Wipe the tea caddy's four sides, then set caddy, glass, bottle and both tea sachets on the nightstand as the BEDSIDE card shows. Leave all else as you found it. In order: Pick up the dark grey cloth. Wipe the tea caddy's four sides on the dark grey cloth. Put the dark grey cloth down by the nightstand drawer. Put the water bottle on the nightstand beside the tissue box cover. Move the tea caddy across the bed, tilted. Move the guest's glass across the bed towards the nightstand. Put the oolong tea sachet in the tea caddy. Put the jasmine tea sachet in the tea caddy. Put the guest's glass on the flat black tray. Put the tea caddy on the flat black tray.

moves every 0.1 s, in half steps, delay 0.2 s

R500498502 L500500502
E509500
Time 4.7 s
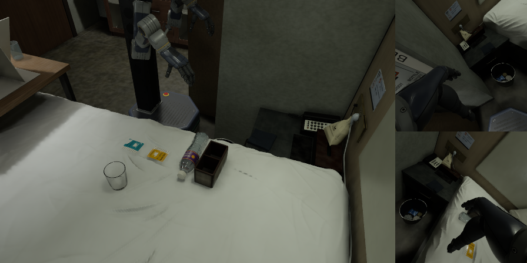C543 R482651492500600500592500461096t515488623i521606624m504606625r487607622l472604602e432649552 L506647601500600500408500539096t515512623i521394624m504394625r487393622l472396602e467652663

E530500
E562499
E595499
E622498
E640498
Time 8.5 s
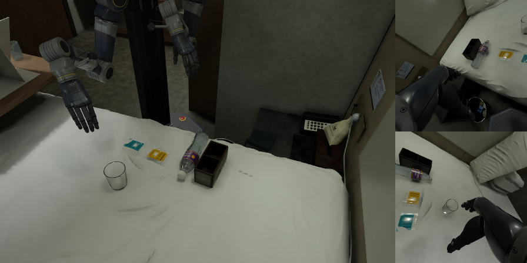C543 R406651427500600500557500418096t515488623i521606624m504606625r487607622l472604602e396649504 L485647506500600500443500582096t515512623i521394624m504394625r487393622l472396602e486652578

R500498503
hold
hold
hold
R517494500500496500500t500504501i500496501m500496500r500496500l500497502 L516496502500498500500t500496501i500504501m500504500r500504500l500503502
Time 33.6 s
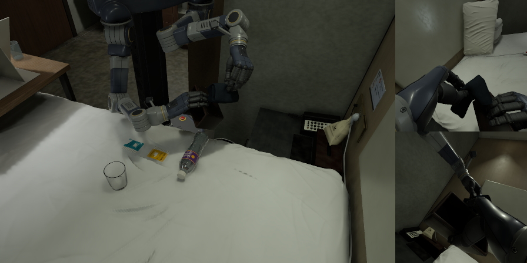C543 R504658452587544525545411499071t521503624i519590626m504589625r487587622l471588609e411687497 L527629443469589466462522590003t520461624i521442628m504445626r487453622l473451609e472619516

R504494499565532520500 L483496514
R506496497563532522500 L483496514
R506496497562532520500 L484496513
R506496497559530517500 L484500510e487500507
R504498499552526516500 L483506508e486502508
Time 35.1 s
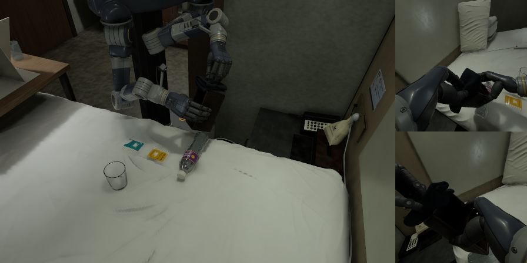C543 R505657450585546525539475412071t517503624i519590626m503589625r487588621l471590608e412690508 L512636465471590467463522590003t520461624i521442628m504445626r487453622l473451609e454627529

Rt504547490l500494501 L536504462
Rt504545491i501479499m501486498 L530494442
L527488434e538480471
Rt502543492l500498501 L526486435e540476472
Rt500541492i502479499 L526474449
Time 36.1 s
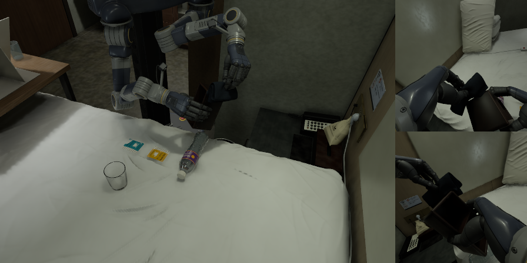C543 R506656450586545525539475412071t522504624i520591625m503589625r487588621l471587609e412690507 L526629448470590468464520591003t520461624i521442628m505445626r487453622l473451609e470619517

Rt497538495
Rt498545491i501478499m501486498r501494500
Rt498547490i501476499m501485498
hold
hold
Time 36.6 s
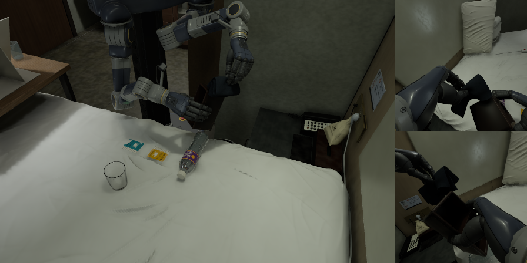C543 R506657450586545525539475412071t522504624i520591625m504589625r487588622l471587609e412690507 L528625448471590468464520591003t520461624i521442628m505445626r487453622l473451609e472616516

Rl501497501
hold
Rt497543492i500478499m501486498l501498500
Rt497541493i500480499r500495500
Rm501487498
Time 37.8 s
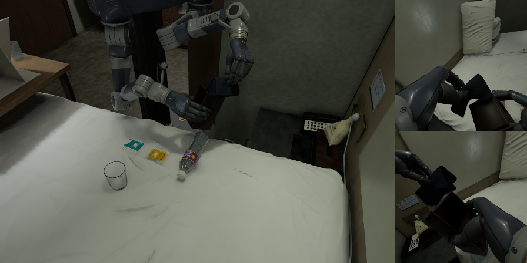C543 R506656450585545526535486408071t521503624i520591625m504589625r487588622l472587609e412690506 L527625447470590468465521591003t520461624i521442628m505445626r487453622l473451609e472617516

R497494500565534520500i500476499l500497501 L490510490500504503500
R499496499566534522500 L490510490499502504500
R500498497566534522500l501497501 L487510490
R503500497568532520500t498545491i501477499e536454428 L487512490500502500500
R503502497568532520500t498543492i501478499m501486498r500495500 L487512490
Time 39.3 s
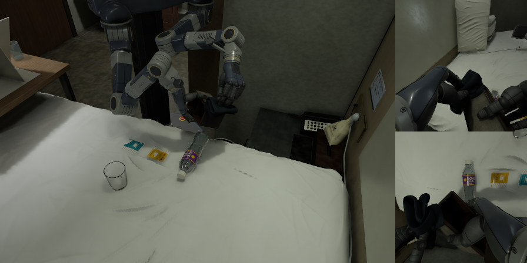C543 R506658448586543528469587461071t522505624i519592625m503590625r487588622l471589609e424669470 L522643440466589469467520592003t520461624i521442627m505445626r487453622l473451609e470626518

L471518573e462512527
Rt496539493m501486498r501495500l502498501 L470520575e462516529
L471522576e463520531
Rt501538494i501481500m501486499r501496500 L467524578e464520532
Rt503537495l502498501 L461520572e466516534
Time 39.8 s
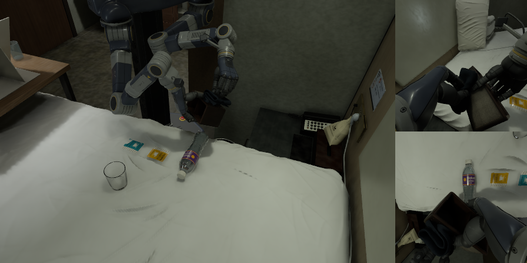C543 R505658449585544529469586460072t515504624i519591625m503591625r487590622l470594608e424668470 L517647458467589467466522592003t521461624i521440628m505445626r487453622l473451609e461630524

L460510553
L464502535
Rt500538494l501498501 L477502517
L494504503
Rt501540493i500480499m500485498l501498501 L517506489
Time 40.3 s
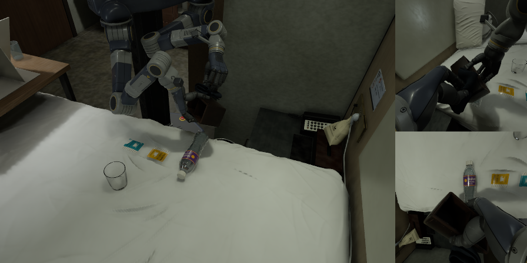C543 R505657448586543528470586459072t517504624i520591625m504591625r488590622l472596607e424668470 L509649472467589468467521592002t521461624i521441628m504445626r487453622l473451609e451634534

L530504473
L531496452e534484463
L527488437e537480464
Rt500537494i500480500r500496500l501498501 L525486431e537482466
R501496507501498499500t498535495i501480500m500485499 L526486429e537486469
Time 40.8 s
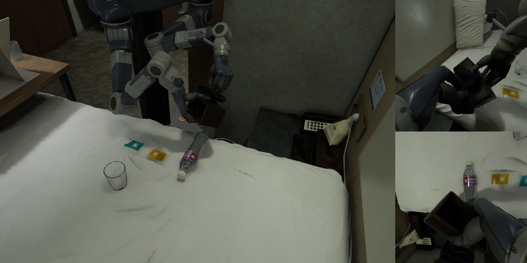C543 R506658448586544527469586459072t518505624i520593625m504592625r488591621l472596607e424668470 L514649464466589469468520593002t521461624i521442628m505445626r487453622l473451609e456632529

Rt496532495i501480500 L525486428e543486469
Rt495531496i501481501 L523486429e544484471
R503496509t495530496m501485499 L520484432e540484475
L512482441e530484482
Rt495532495i501480500l500499501 L492478460
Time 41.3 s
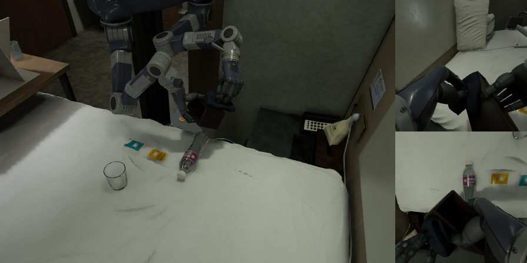C543 R506658448586543528469587461071t522506624i520594625m503592625r488591621l472595607e424668470 L521645445466589470468519593002t521461624i521442628m504445626r487453622l473451609e467627520

Rt496535494i501478500m500484499r500495500 L483470480
Rt496537494 L507456499
Rl501493502 L534446512
Rt497538493i500478500m501484498 L547448516
Rt498539492 L539460514
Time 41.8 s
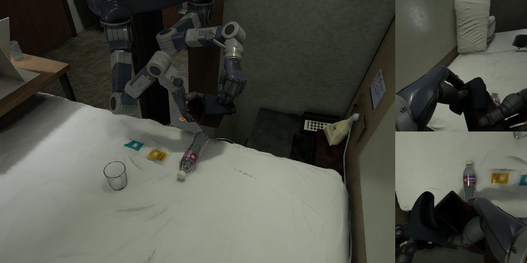C543 R506657448586543528470587460071t521506624i520593625m503592625r487590621l472594607e424668470 L522636437466589470468519593002t521461624i521442628m504445626r487453622l473451609e471623517

Rt498540492i501477499m501484498 L520478509
Rl500497501
hold
Rt498539493i501479500
hold
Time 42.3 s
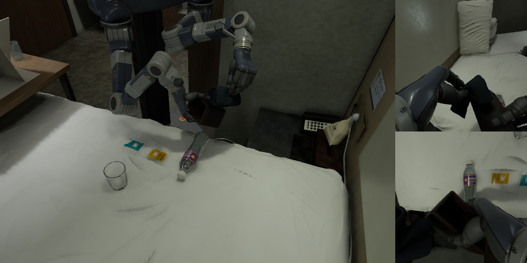C543 R506657448586543528470587460071t521505624i520592625m504591625r487590621l472591608e424668470 L529630439466589470468519593002t521461624i521442628m504445626r487453622l473451609e477618514

hold
hold
hold
hold
hold
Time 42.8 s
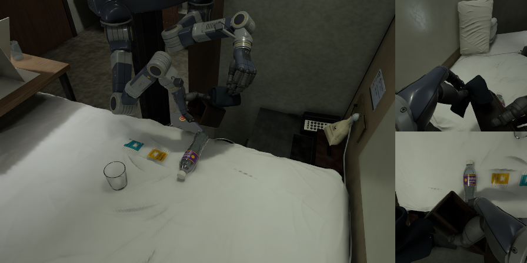C543 R506657448586543528470587460071t521505624i520592625m504591625r487590621l472591608e424668470 L529630439466589470468519593002t521461624i521442628m504445626r487453622l473451609e477618514

hold
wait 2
R499498501494498500500 L510502518501494499500e496496501
R494498500487494498500e480496494 L520508537506488497500
R490498499477488497500e465496493 L533514562511480494500
R486498497468484496500e465502501 L546520581517472492500
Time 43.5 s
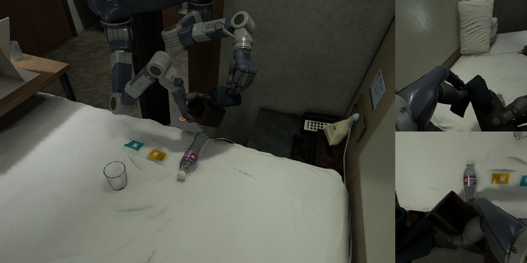C543 R506657448586543528470586458071t521505624i520592625m504591625r487590621l472591608e424669470 L529630440467589470466519592002t520461624i521442628m504445626r487453622l473451609e477618514

R486498497462482495500 L556524594521468490500
R486498497460480497500m500485499l500498501 L559526599523466489500
R487500496460480497500 L559528602523464489500e500530503
R486500494462480495500 L559528602521464490500e504528501
R484500496460480494500l500498501 L561528602521464490500e513530499
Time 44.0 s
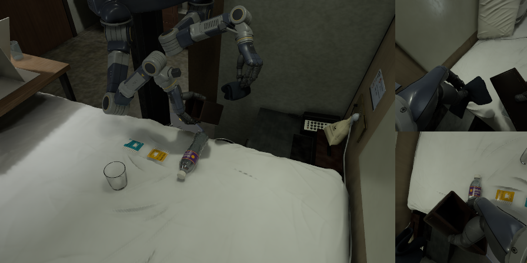C543 R502658447583549527481570431071t521505624i520592625m504591625r487590621l472591608e415670471 L543636462481596477444509583003t519461624i521442628m504444627r487453622l473451609e474623516

R484500496460480494500 L561528599523466489500e520532497
R483498494460480497500l500501500 L560534595523468489500e521536499
R480498491459478498500 L557542587520470492500e523540500
R472496486459472501500 L553562565514478494500e521548504
R465494479459466507500 L549584541509486494500e517558511
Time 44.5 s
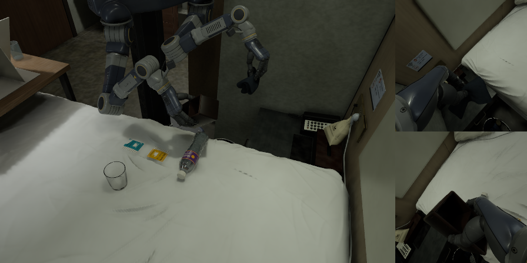C543 R498658445579556523499540408071t521505624i520592625m503591626r487590621l471594608e407676479 L560645488496600493421501562003t518461624i521442628m504444627r487453622l473451609e477632516

R461490471460462511500 L545600523e515560516
R456490467459458512500 L541610513501498499500e515560518
R454490467457458514500 L540614509e518560521
R452490469457458514500 L540614509e518558524
R454488470457458514500 L540614509e521554524
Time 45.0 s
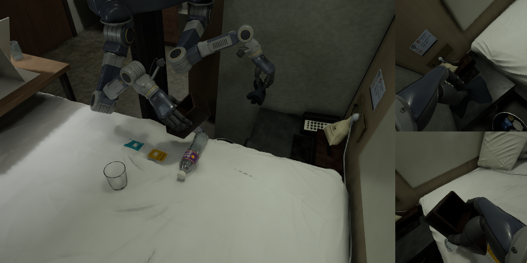C543 R488658438567570523529504404071t521505624i520592625m503591626r487590621l471594607e397675482 L573668499500600500415500552003t518461624i521442628m504444627r487453622l473451609e482646519

R454490467456458515500 L537614509e522550526
R451490459459456518500 L532612507e521548527
R445488447466456522500 L527608504e520544528
R440488433472456528500 L518606502e514538528
R433488420474454534500 L514602500
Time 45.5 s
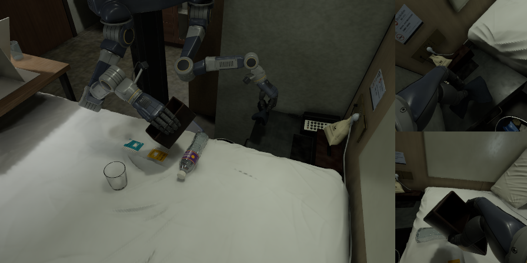C543 R474656428547587515566477428071t521505624i520592625m503591626r487590621l471594607e388668478 L584700501500600500415500552003t518461624i521442628m504444627r487453622l473451609e487661525

R430488415474452537500 L510600499
R433488417477454537500 L507598499
R444488432480464531500 L504590499e515522518
R458490449484474524500 L503578500
R475494472491484514500 L500560500
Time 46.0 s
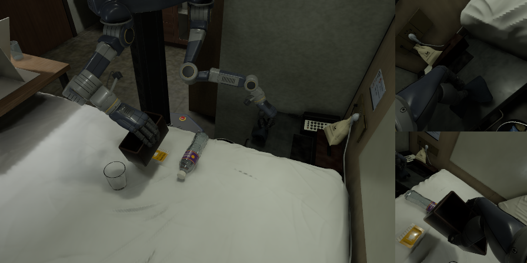C543 R454654406512599507594491468071t521505624i520592625m503591626r487590621l471594607e386646463 L587728500500600500415500552003t519461624i521441628m504444627r487453622l473451609e492671533

R490496490494494506500i500479500l501499500 L501544501
R499498499497498503500 L501530501
R500498503 L499518501
L499510501
hold
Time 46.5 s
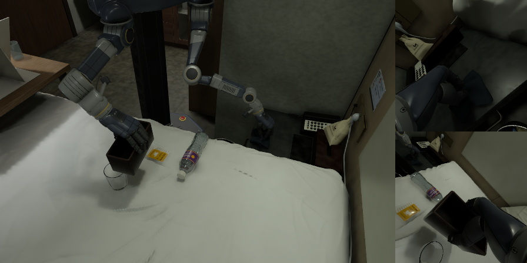C543 R447654398500600500598500482071t522505624i520592625m503590626r487589621l472594608e389638459 L588744500500600500415500552003t519461624i521441628m504444627r487453622l473451609e495674536

L500502503
hold
Lt502463479r500499500
Lt500475488i498519492m500507495r500493501l499494501
Lt497501498i499500497m500492498r499479502l498481501
Rt496540492l501499500 Lt496519501i500487499m500485499r499473501l499473500
Lt497522501i501482499m500486499r501483499l500483499
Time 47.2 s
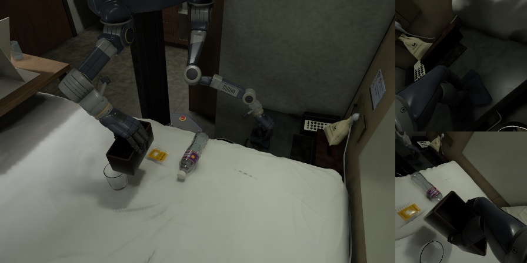C543 R447654398500600500598500482071t522505624i520592625m503590626r487589622l472594608e389638459 L588745500500600500414501552003t519460624i521441628m504443627r487451622l472450610e495674537

Lt497522500i501485498m500487499r501492498l501493499
Lt499515499i500495499m500494500r501497498l501496499
Lt499510499i500501499m500498500
Rt496539494i501481500 Lr500498500
L500490503t501493500r500503500l501502500
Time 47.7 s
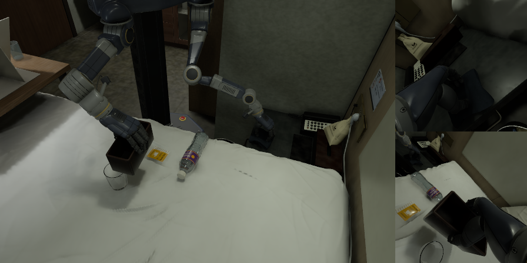C543 R447654398500600500598500482071t522504624i520592625m503590626r487589622l472593608e389638459 L588745500500600500414500552044t514483624i521423625m504425625r487427622l472426610e495674537

Rt495537495i501482500m501487499 L500478503t502480498i500505499m500503499
L500460500t503470494i500511498m500506498l500503500
L500444500t503470492i500513497m500507498e492482480
Rt496540493i501481499 L500434500t499512503i500496501m500498501r500497500l500497500
Rt497548490i500477499m500485498r501496500 L497428503m500495502
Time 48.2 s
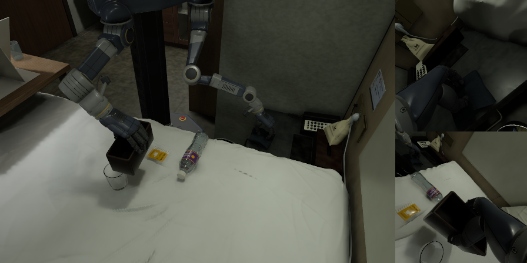C543 R447654398500600500598500482071t521504624i520591625m504590626r487589622l472593608e389638459 L588740500500600500414500552025t516469622i521430624m504428624r487428621l473426609e494674536

Rt497549489r501495500 L496416504
Ri500476499m500484498 L491402506e487470473
L487390507t500502500e488462467
Rt497548489 L484384507e489460469
Rt497545490i501478499m501485498r500496500 L483382508e493456467
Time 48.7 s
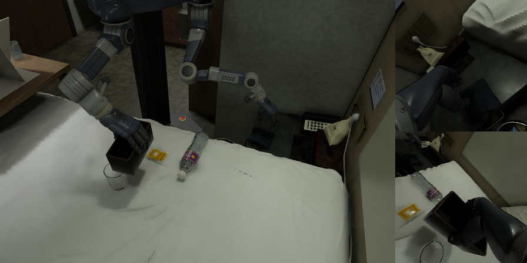C543 R447654398500600500598500482071t521504624i520591625m503590626r488588622l472593608e389638458 L587719500501600500414501552039t515480625i521426625m504426625r487426621l473423609e490668531

Rt496543492i501479499m501486498 L483380508e497452466
Rt496541492i501480499 L484380510e502448465
Rt495539494i501481500m500487499r500497500 L484382510e507444465
Rt495538494i501482500 L486386508e510444468
Rt495537495i501483500m500488499l501500500 L487396507e512446472
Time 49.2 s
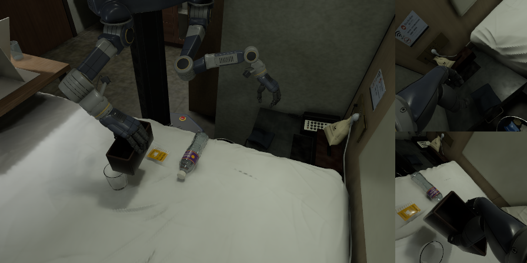C543 R447654398500600500598500482071t521504624i520591625m504590626r488588622l472593608e389638458 L582687502501600500414501552039t515480624i521426625m504426625r487425621l473423609e487656522

L490422507e510456479
L494448506
Rt497539494i500482500l501501500 L499474504
Rt499547490i500477499m501485498r500496500 L500492503
Rt500549489i500476499m501484498r500495500
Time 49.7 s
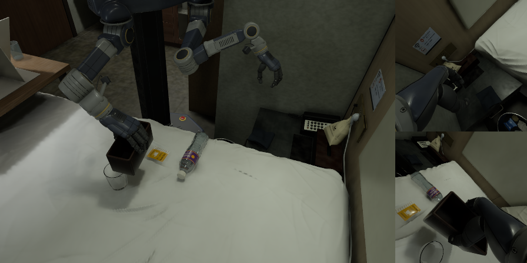C543 R447654398500600500598500482072t520504624i520591625m503590626r487589622l472594607e389638459 L579663503500600500414501552039t515480624i521426625m504426625r487425621l473423609e489643515

Rl500502499
B500500499
Rt500546490i500477499l500492503 B500500493
Rt500544491m500484498 B500500481
Rt500543492i501479499m500485498r501496500 B501501467
Rt498541492l501500500 B501501454
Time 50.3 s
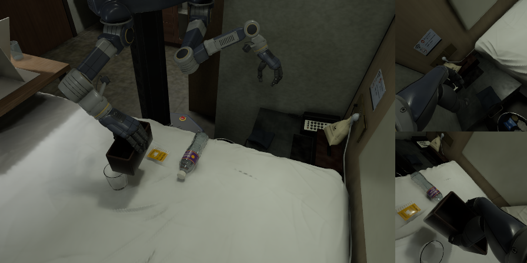C543 R446654398500600500598500481071t520505624i520592625m504590626r487589622l472595607e388638459 L578662503500600500415500553039t515480624i521426625m504426625r487425621l473423609e488643515

Rt497540493i501480499m501486498l501500500 B501501444
Rt496539494i501481500 B501501436
R500496503t496538494i500482500m500487498r500497500l501500500 B501501430
Rt496537494 B501501426
B501501426
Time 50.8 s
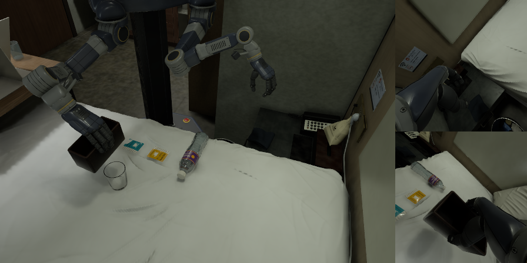C543 R415654401500600500593500464071t522504624i520592625m504590626r488589622l472593608e369638472 L564662480500600500426500567039t515480624i521426625m504426625r487425621l473423609e478643509

B501501429
B501501435
B500501442
B500501452
B500501464
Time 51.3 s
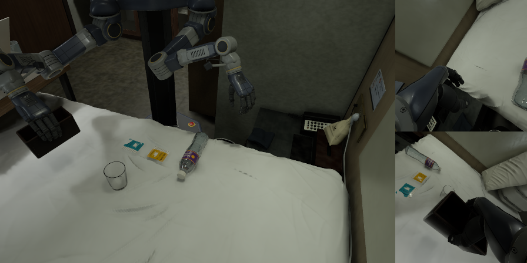C543 R372654416500600500580500440071t521505624i520592625m503590626r487589622l473594608e346638497 L537662453500600500446500584039t515480624i521426625m504426625r487425621l473423609e462643503

B501500477
hold
hold
hold
Rt498538494
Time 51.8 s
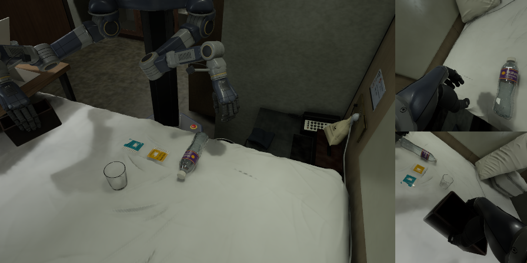C543 R355654427500600500572500431071t521505624i520592625m503590626r487589622l473594608e339638510 L522662443500600500457500590039t515480624i521426625m504426625r487425621l473423609e454643502

hold
Ri501481500l499500500
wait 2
Rl501499500 Lt500501500i500498501
Lt500508501i501490502m500495501r500505498l500501500
Lt500519502i501483502m501484502r501519487l502515496
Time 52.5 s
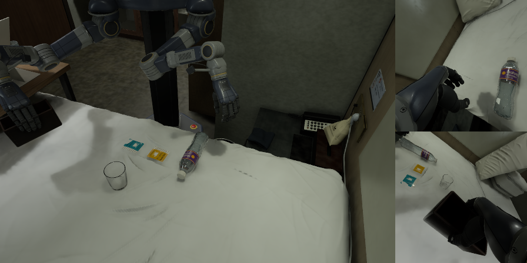C543 R355654427500600500572500431071t521505624i520592625m503590626r487589622l472594608e339638509 L523662443500600500457500590039t515480624i521426625m504426625r487425621l473423609e454643502

Lt500526499i502475499m502475500r502534464l506532482
Lt500523497i502478497m502475499r502528456l507535460
Lm501483498r502513464l503521459
Lr501502483l501506473
Ll500499489
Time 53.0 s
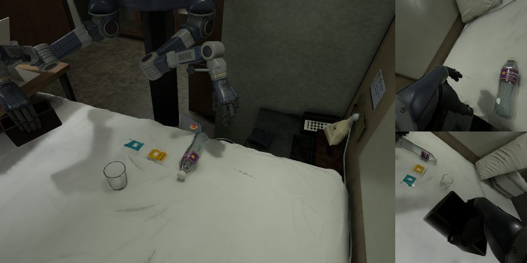C543 R355654427500600500572500431071t522504624i520592625m503590625r487589622l472593608e339638509 L523662443500600500457500590090t515506625i523399626m506402626r489459587l478456589e454643502

Lr500500498
Lr500499496l500499497
L498498500500496500500t500492501i500511501m500509500
L491498494502488498500t500489501i500514501m500512500
L477498483505476497500t500488501i500513500m500512500
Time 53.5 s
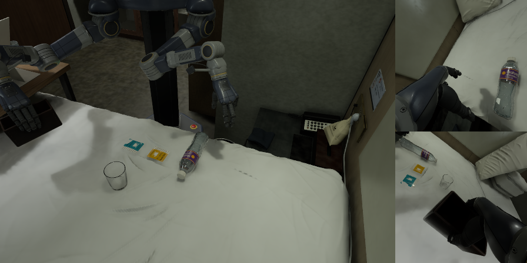C543 R355654427500600500572500431071t522504624i520592625m503590625r487589622l472593608e339638510 L523662443500600500457500590096t515512623i524394624m506394625r490461569l479461561e454643502

L463498471508462493500t500488500i500511500m500512500
L455498463510452492500t500488500i500505500m500512500
L450496456510446492500t500494500i500505500m500510500
L450496456508444492500t500495500i500505500m500505500
L454496459508446492500t501496500i500502500r500500499
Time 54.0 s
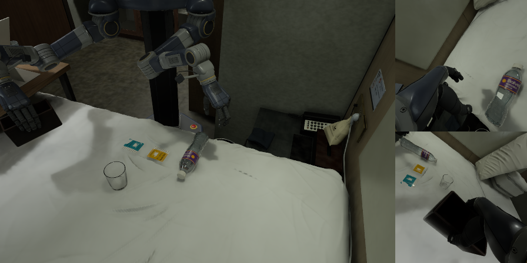C543 R355654427500600500572500431071t522504624i520592625m503590625r487589622l472593608e339638510 L515661438504600506434498575066t515494624i523414625m506412625r490460567l479461560e451644506

Rt496538494m501487499r500497500l502499500 L464496468508456493500t501482499i500508500m500507499r500500497l500500498
L476498478505470495500t500497500i500502500m500502500r500500499l501500500
L486498489501482496500t500503500i501500500m500499500r500500501
Li500497500l500500501
L500498502500500502500t500504500
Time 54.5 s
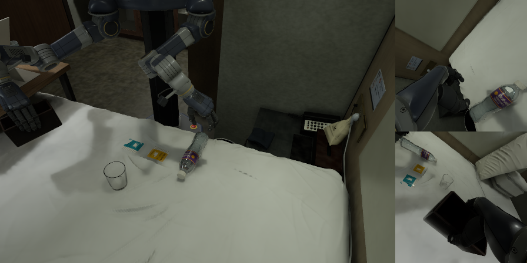C543 R355654426500600500572500431071t522504624i520592625m504590626r487589622l473593608e339638510 L504661428507598516408500540044t515480624i523421625m506421625r490460565l479461559e454639500

L502500502
hold
hold
R502498502 L502500502
R502506502e500508498 L502508502e498502500
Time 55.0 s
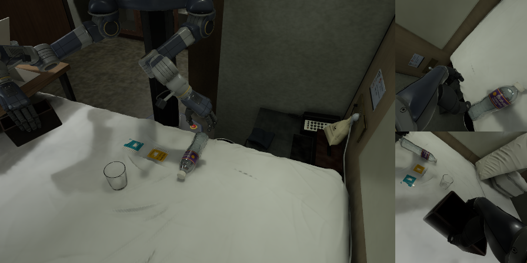C543 R355654427500600500572500431071t522504624i520592625m504590626r487589622l473593608e339638510 L503661427507598516407500538055t515488624i523418625m506418625r490460566l478461560e454639500

R502522502e501524496 L502524502e498518500
R502536502e503538497 L502538502e500536498
R502546502e502544498 L502550502e502546500
R503544503t495539494l501500500e502542498 L502546502e502544500
R503538503e500538498 L502540502e502540498
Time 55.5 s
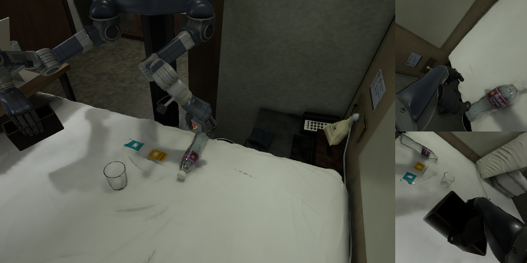C543 R355660427500600501572500431071t522504624i520592625m504590626r487589622l473593608e339643510 L503667427506598516407500538055t515488624i523418625m506418625r490460566l478461560e454643500

R502534502e501538496 L502536502e503538497
R502536502t497540493i501480500m500486498l500501500e501538496 L502538502e503538497
R502530500t498541492r500496500e501534496 L502530502e501534496
R502514502e499522494 L502516502e501522496
Rt499542492m501485498l500502499
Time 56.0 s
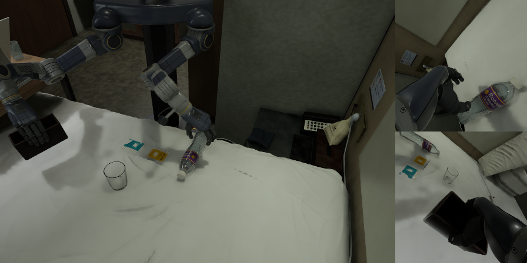C543 R355672427500600501572500431071t519505624i520592625m504591626r487590622l473595607e339654510 L503679427507598516407500538055t515488624i523418625m506418625r490460566l478461560e454655500

hold
Rt500540493i500479499l499501500
Rm500485498l499501499
L502502500
Rt500539493i500480499l500498501 L492508490
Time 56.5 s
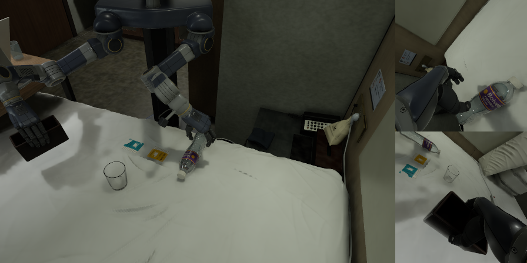C543 R355673427500600500572500431071t520505624i521592625m504591626r487590621l472597606e339657509 L503680428506598516407500538055t515488624i523418625m506418625r490460566l478461560e454657500

L479518473
Rt499538494i500481500l500498501 L462530451
L447542431
Rt499537494i500482500m500486498l500499500 L446552431
L454556441
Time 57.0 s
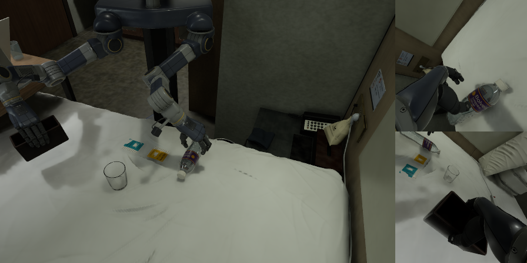C543 R355673427500600500572500431071t521505624i520592625m504591626r487590622l472595607e339657509 L496685419507598517407500538055t515488624i523418625m506418625r490460566l478461560e456656497

L470556459
Ri501481500l501499500 L487554477498498502500
L496544491
L500528498
Rt496536495i501482500m501487499 L502512502
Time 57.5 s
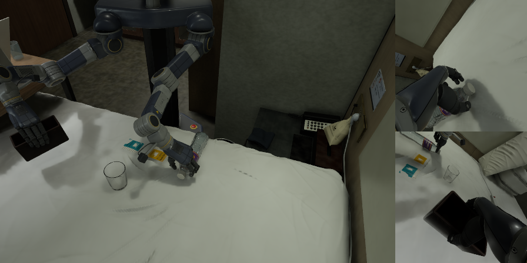C543 R355673427500600500572500431071t522505624i520592625m503590625r487589622l472593608e339657510 L487700407507598517407500537055t515488624i523418625m506418625r490460566l478461560e467652488

L502502502
L502500502
Rt496537495
Rt496538494i501481500r500496500
Rt496544491i501479499m500485498
Rt497547490i500477499m500484498r500495500
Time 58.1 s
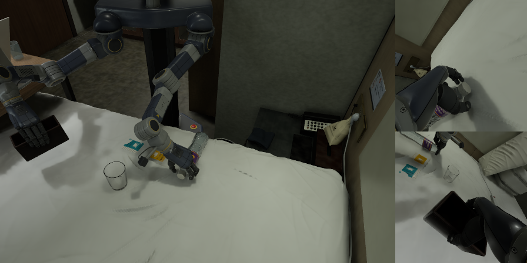C543 R355673427500600500572500431071t522504624i520591625m503590626r487588622l472593608e339657510 L487703407506599516407500537055t515488624i523418625m506418625r490460566l478461560e469653487

Ri500476499 L503498505
Rt496547490m501484498
Rt496544491i501478499m501485498
Rt495543492i501479499r501496500
Rt495541493i501480500m501486499
Rt495539494i501481500 Lt500494500i500505500m500505500
Rm501487499l500501500
Li500505500m500505500
L501500504t500496500i500505500m500505500
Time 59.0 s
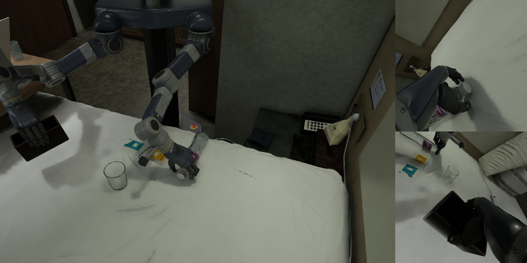C543 R355673427500600500572500431071t522504624i520591625m504590626r487588622l472593608e339657510 L487703407506599516407500537053t515487624i523419625m506419625r490460566l478461560e469653488

Rt496540493m500486498r500496500l500501499 Lt500496500i500505500m500505500
Rt498545491i500478499m500485498 Li500505500m500505500
Rt498548490i500476499m500484498r500495500 Lt500496500i500505500m500505500
Rt498546491i500477499 Lt500496500i500505500m500499500
Rt498544492i501478500m501485498 Lt500496500i500506500m500499500
